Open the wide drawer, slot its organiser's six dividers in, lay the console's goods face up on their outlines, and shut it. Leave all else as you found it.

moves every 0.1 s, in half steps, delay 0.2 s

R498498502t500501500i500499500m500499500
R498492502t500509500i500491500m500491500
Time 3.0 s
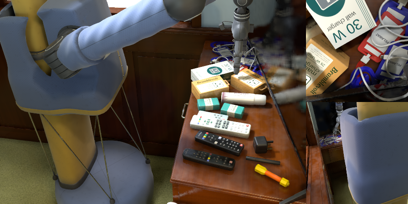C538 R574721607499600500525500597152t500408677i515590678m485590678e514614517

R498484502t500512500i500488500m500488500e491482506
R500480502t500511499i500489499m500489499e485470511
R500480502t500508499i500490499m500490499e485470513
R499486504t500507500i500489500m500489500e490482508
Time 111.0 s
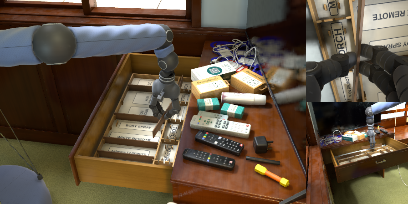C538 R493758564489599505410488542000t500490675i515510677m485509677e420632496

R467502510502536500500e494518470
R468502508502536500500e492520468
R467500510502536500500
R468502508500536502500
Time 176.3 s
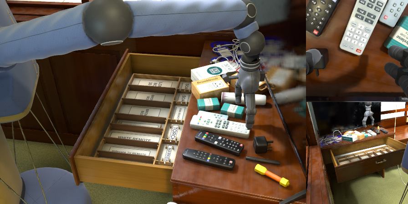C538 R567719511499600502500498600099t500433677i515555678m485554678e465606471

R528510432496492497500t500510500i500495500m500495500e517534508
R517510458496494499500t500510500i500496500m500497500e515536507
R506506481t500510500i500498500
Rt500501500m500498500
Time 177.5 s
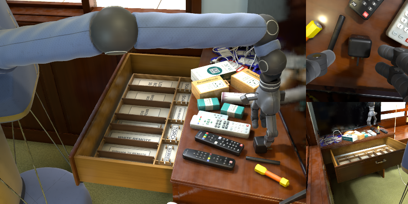C538 R575723493500600500493500600065t500454677i515542678m485542678e467613471

R493530505m500500499
R495528505t500501500m500500499
R495520503m500501500
R498508502500500498500
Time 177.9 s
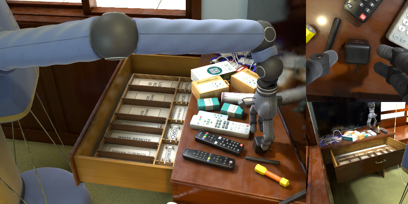C538 R574730494500600500496500600059t500458677i515540678m485539678e468616469

hold
hold
Rt500505500i500495500m500495500
hold
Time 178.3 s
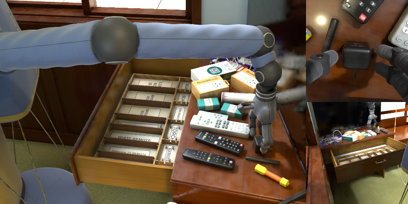C538 R574732494500600500496500600059t500459677i515539678m485540678e468617468

Rt500505500i500495500m500495500
Rt500505500i500495500m500495500
Rt500505500i500495500m500495500
Rt500505500i500495500m500495500
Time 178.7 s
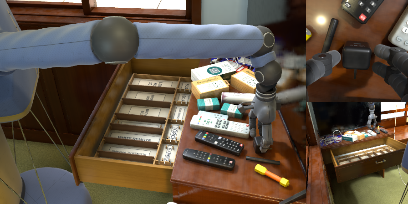C538 R574732494500600500496500600050t500463677i515535678m485536678e468617468

Rt500501500i500495500m500495500
Rt500501500i500499500m500499500
Rt500504499i500498499m500498499
Rt500508498i500496499m500497499
Rt500509498i500495499m500496499
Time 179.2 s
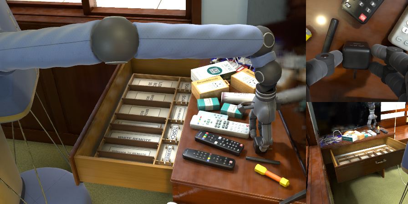C538 R574732494500600500496500600041t500467677i515531678m485531678e468617468

Ri500494499m500495499
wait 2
R498482502
R496466501
R491448504498502500500
R478442508496504501500
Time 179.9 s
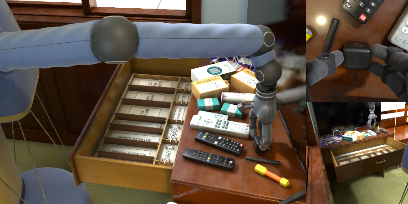C538 R574729494500600500496500600041t500468677i515531678m485531678e467615468

R444458515496506501500e478468477
R410480520494508501500e463470450
R389494522494508501500e461478441
R389496526493508503500
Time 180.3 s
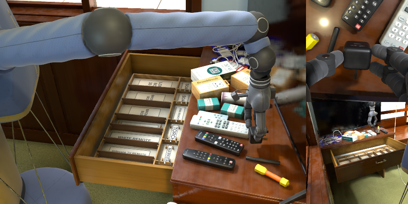C538 R566721495500600497499503600041t500468677i515531678m485531678e464610466

R388496528493510503500
R388498528493510503500
R386498528493510505500e472490466
R388496528493508505500e475488472
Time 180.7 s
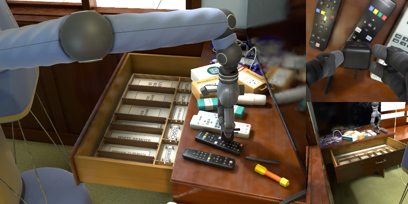C538 R544720500501600492506508600041t500468677i515531678m485531678e454605452

R388496528493508505500e477490475
R388498528493510503500e478490479
R386502528493510503500e477470493
R389508526493508505500e484470501
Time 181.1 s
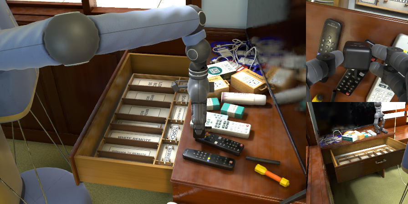C538 R521720504499599486511514598041t500468677i515531678m485531678e447602445

R394522527493508505500e494490499
R401542525493510505500e507514497
R414568519495508503500e518532502
R434584515495506503500e526542503
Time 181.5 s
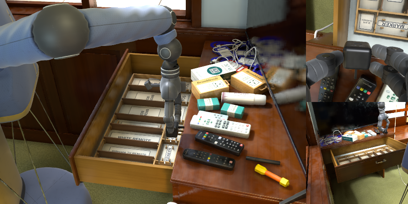C538 R499723509498598481517519597041t500468677i515531678m485531678e443596443

R455596511e533554507
R472602509498502502500e537560510
R485600503e535562509
R496592501e530564504
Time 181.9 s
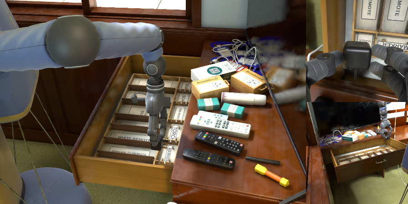C538 R487742512496597478520522595041t500468677i515531678m485531678e448604445

R498570502e521562496
R498548502e513550495
R498522502
hold
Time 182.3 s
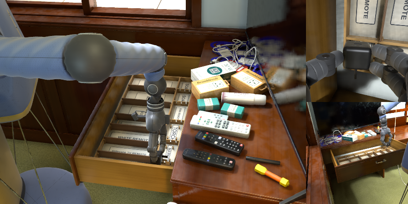C538 R486761512495597477521523595041t500468677i515531678m485531678e456618447

hold
hold
hold
R500498500502502498500
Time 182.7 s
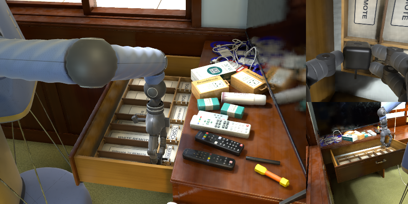C538 R486762512496597478521523595041t500468677i515531678m485531678e456619446

R502500498504504499500
R505502495507506497500
R507502495507506497500
R505502495507506497500
R505504497507506497500
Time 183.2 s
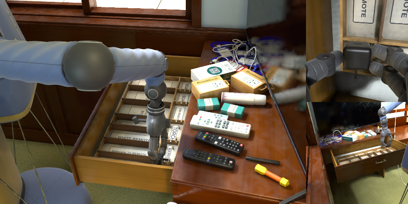C538 R487763511496598481524519595041t500468677i515531678m485531678e453620442

R502506498507504497500
R502506498504502499500
R500508500502502498500
R500508502
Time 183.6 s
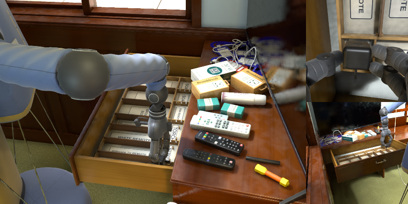C538 R489764510497599486527515595041t500468677i515531678m485531678e451622439

R498508502
R498508502e501520494
R498508502e500530490
R498508502e498534487
